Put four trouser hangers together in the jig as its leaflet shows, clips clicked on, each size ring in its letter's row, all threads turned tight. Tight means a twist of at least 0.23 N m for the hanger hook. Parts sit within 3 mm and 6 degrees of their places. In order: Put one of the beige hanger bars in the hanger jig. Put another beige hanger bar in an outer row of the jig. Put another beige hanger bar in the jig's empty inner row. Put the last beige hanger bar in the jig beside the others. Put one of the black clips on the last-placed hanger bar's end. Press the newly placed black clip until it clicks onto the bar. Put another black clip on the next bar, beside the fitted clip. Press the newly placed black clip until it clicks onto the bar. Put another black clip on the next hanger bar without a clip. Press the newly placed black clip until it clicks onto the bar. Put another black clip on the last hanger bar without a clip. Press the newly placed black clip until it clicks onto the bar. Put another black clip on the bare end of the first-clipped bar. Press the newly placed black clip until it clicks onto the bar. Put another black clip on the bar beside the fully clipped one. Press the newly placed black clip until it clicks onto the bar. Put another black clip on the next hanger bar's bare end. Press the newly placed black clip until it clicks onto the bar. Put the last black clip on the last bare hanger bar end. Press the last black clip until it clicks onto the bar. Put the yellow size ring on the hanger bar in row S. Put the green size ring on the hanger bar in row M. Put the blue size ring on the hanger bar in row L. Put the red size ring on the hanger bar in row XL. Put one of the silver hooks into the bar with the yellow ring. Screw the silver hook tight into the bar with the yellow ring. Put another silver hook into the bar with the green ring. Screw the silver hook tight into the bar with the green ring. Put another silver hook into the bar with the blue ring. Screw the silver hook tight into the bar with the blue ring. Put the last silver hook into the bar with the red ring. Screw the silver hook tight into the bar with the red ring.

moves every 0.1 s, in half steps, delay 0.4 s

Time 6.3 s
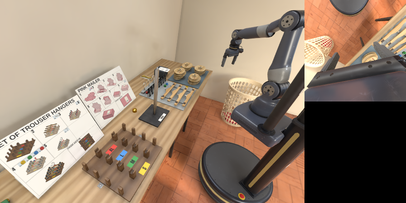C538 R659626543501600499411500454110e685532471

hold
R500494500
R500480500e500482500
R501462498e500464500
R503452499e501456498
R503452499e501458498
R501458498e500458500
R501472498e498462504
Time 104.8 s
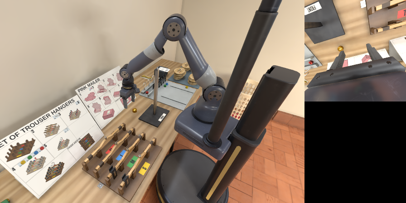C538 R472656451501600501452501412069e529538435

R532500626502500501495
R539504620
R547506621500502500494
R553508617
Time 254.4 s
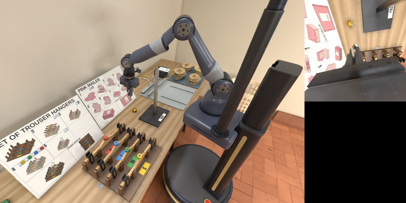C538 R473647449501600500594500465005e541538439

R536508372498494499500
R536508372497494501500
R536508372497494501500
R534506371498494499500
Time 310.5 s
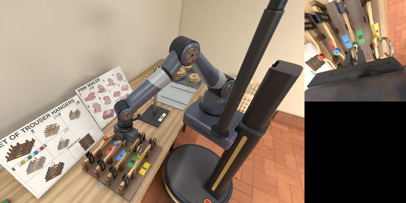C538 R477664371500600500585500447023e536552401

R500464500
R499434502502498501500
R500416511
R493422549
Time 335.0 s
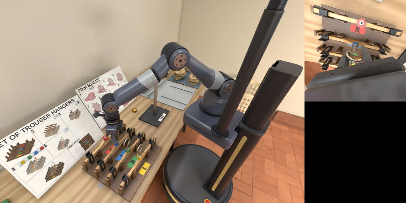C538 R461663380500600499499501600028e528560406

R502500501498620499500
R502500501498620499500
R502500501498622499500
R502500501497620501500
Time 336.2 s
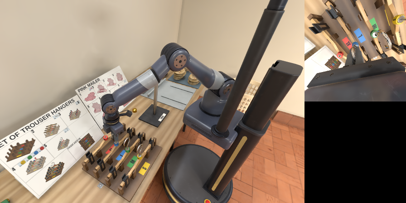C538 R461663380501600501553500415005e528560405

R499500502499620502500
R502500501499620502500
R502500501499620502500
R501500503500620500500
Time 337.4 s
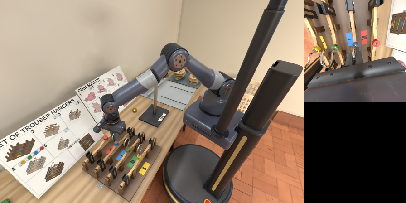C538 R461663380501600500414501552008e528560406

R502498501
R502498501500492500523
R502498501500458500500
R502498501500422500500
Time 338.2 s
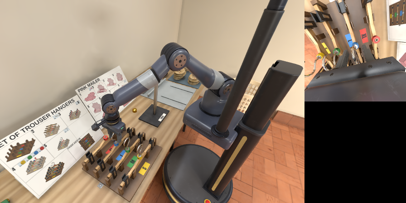C538 R461664380500600500409500542050e528560406

R502500501500400500500
R501500503500400500500
R502498501502400501500
R502498501501400503500
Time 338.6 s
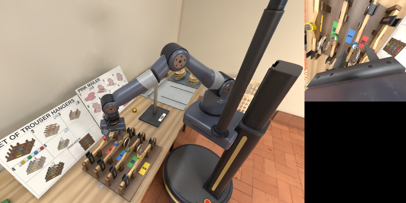C538 R461663380501600500408501461058e528560406

R502498501500400500500
R502498501500408500478
R502500501500442500500
R502498501500480500500
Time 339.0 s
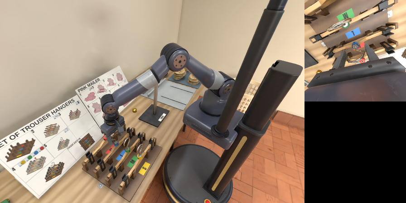C538 R461664380500600500459500409058e528560405

hold
R502498501500500500500
hold
hold
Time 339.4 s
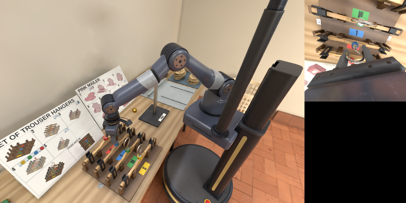C538 R461664380500600500502500400037e528560406

hold
R502498501500544500490
R502500501500590500490
R502500501500608500490
R502500501500608500500
R502498501498608499500
R502498501497608501472
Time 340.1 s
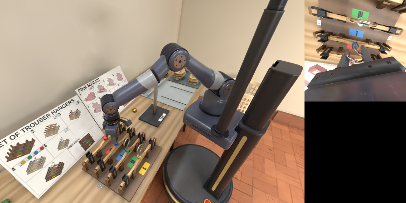C538 R461664380501600500481501402037e528561405

R502498501499608502500
R502498501500604500500
R502498501498596499500
R501500503498586499500
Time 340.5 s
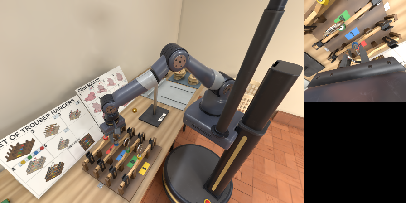C538 R461664380501600500416501446027e528560406

R501500503500568500500
R502500501500550500500
R502500501500536500500
R502500501500526500500
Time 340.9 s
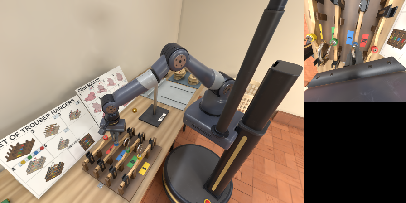C538 R461664380500600499402500517006e528560406

hold
R502500501500506500500
hold
hold
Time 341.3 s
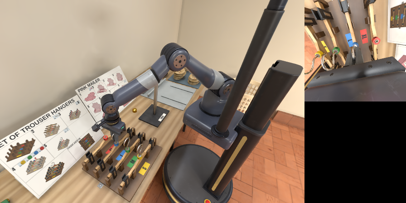C538 R461664380500600500413500549006e528560406

R502500501500504500518
hold
hold
hold
hold
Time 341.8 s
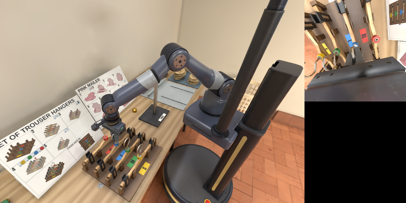C538 R461664380500600500415500552009e528561406

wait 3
R502484501
R502466501500498500500
R502440501
R502420501
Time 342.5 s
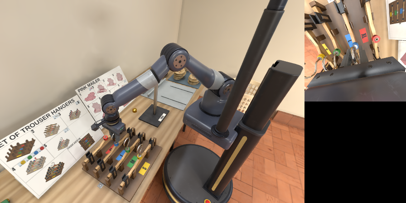C538 R461664380500600500415500553024e528561406

R502408501499498502500
R502414501
R500434500
R500458500
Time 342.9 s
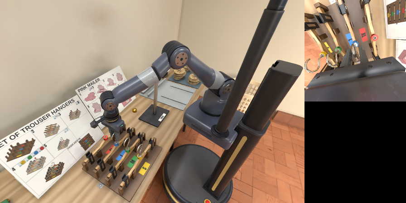C538 R461655379500600500415500553024e531555407

R502478501
hold
hold
hold
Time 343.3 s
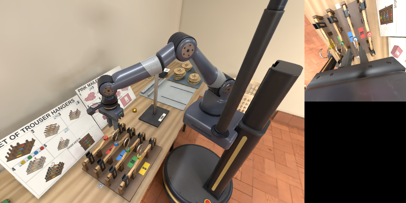C538 R461639379500600500415500552024e535550408

B499496500
B496485500
B492470500
B489456501
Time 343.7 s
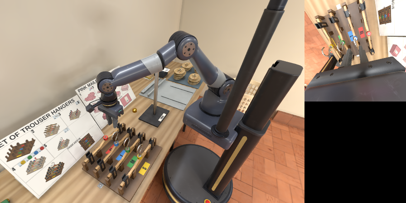C538 R461637379500600500415500552024e535549408

B487449501
B487449501
B489456500
R498502499 B492467500
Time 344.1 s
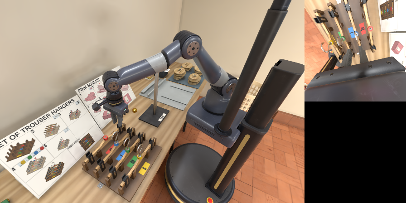C538 R471637385500600500415500552024e546549415

B495481500
B500490501
B507484501
B514470501
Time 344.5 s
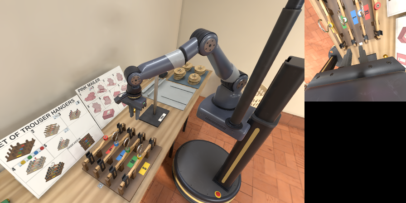C538 R488637396500600500414500552024e562550425

B518458501
B519453501
B518457501
B514466500
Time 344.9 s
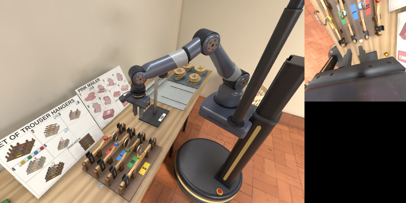C538 R491638402500600500414500552024e566549432

B508481500
hold
hold
hold
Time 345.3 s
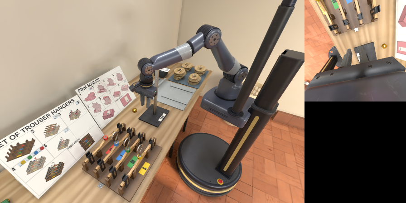C538 R499637421500600499414500551024e573550450

hold
hold
hold
hold
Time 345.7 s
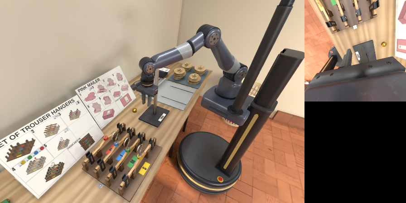C538 R499638422500600500414500551024e573550452

R496498516
R486498533
R473498560
R463498582
R458498606
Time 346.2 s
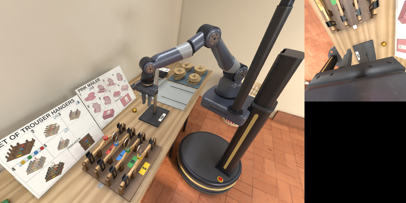C538 R499637423500600500414500551024e573550452

R458500617
R457502627502498501500
R463504630
R472506629
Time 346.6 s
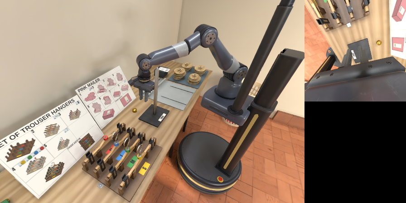C538 R492637437500600499414500551024e569552460

R475506633
R483508629
R491510631
R498512634500498500500
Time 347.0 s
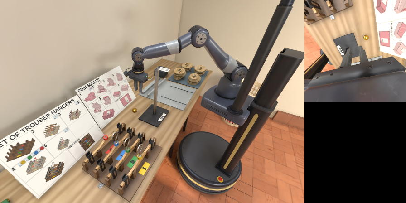C538 R483638464500600500414500551024e564556473

R505514634
R514518632
R521518630502500501500
R528520631
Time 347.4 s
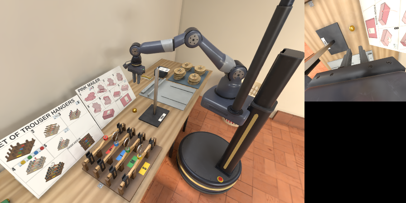C538 R479640492500600499414500550024e561561487

R534520627502498501500
R543524624
R550524623
R556526619
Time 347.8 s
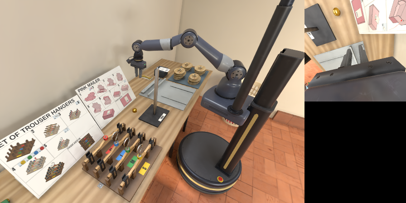C538 R482644521500600499413501550024e561566501

R561528619
R566528612
R570528607
R575530605502498501500
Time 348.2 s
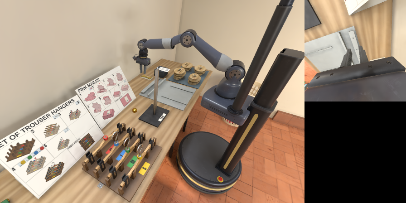C538 R491650548500600499413500549024e565569515

R577530602
R573532589
R561532571
R543530546
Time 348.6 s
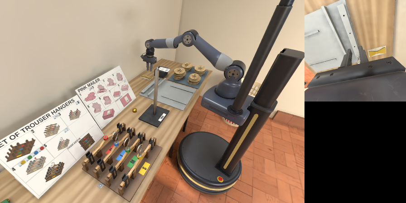C538 R504657572500600499413500549024e571572528

R524526525
R510516506
R504504502
hold
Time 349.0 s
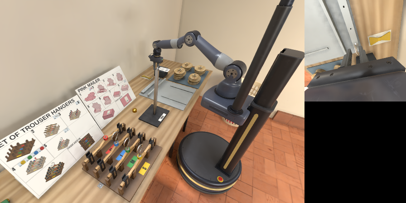C538 R519664590500600500412500548024e577576537

hold
hold
hold
hold
R501498498
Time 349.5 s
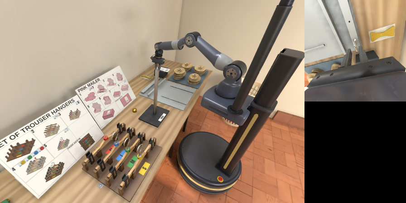C538 R520667592500600500412500548024e577577538

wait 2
R503498499
hold
R503502499
R502512501
R502526501
R502538501
R503544499
R503548499
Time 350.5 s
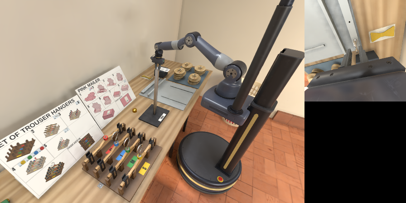C538 R520668592500600500412500548024e577577538

R502542501
R502530501
R503516499
R503506499
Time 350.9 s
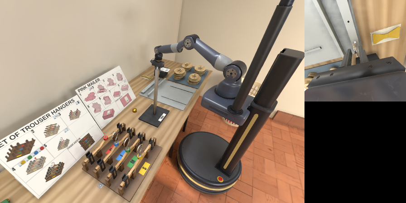C538 R520678592500600500412500548024e576583539

hold
hold
R501498498500500500476
hold
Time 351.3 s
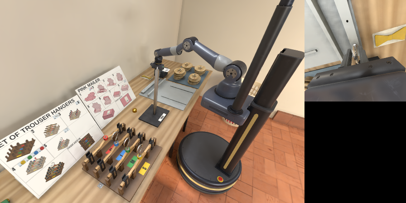C538 R520682592500600500412500548024e575586539

hold
R502498501
hold
hold
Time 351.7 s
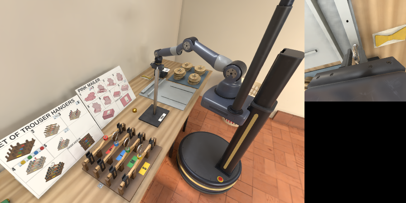C538 R520682592500600500412500548012e575586539

R503498499
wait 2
R501486498
R501470498
R503446499
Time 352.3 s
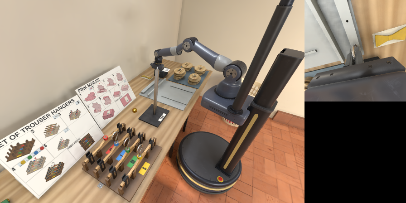C538 R520682592500600500412500548005e575586539

R502428501
R502406501
R503394499
R503384499
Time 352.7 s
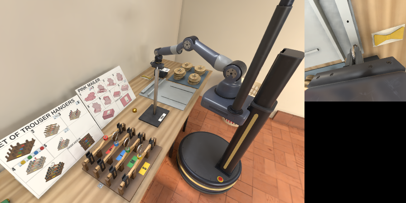C538 R520677592500600500412500548005e576582539

R503390499
R500400500
R501420498
R503444499
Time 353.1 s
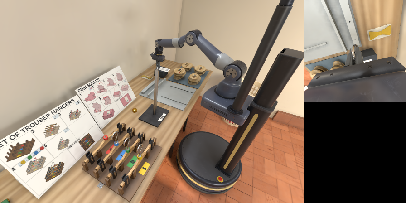C538 R520655592500600500412500548005e579571536

R503462499
R502482501
hold
hold
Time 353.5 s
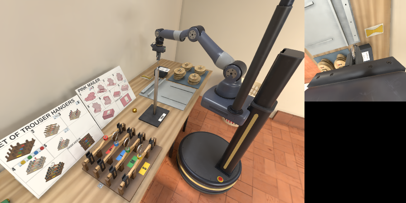C538 R520637592500600500412500548005e581565534

hold
hold
B499503500
B499510500
B498517500
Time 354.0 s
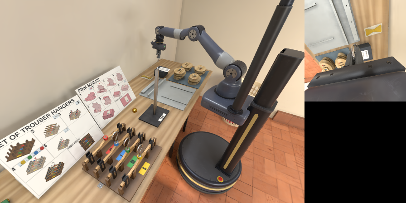C538 R520635592500600500412500548005e581565534

B496524500
B495530499
B494536499
B494543500
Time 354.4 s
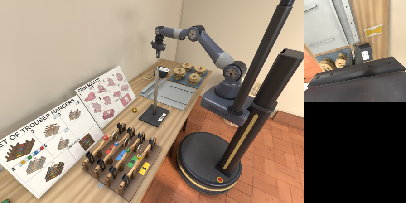C538 R518635589500600500412500548005e578565531

B493548500
B492553499
B491558499
B490562499
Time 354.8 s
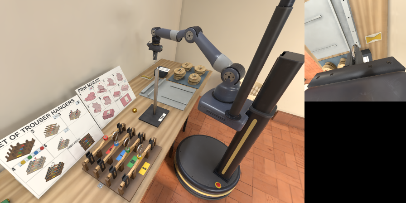C538 R509635577500600500412500548005e570565518

B489566499
B489569500
B490569500
B489571499
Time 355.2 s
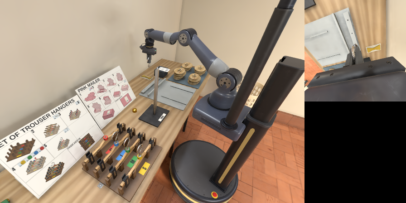C538 R495635557500600500413500549005e556565498

B489571499
B489572499
B489572499
B489570499
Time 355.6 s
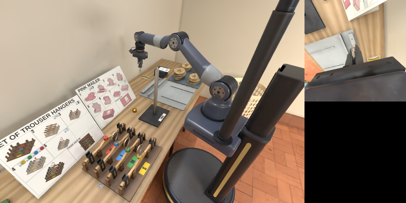C538 R478635532500600500413500549005e538565473

B490566500
B490566499
B490563499
B491558499
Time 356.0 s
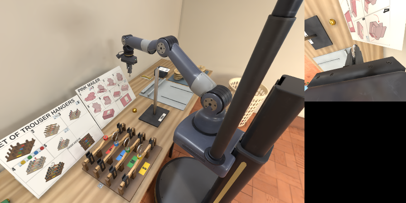C538 R460635507500600500413500549005e520565448

B492552500
B493547500
B493541500
B494536499
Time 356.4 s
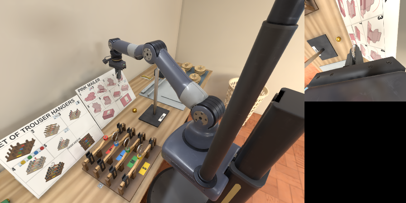C538 R444635485500600500413500549005e504565426

B495530499
B497523500
B498516500
B498510500
